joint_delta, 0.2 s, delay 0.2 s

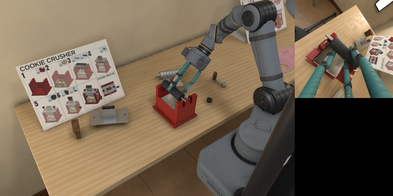R joints 65 -58 27 111 32 73 -63, 469 24 146, 0 71 -71, -1 71 71, 54. Torso joints 770. Base. Camera -187 591 872, 62 -40 -67, -55 -83 -1

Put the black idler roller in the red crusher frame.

R501500515503512488487490 B500500500
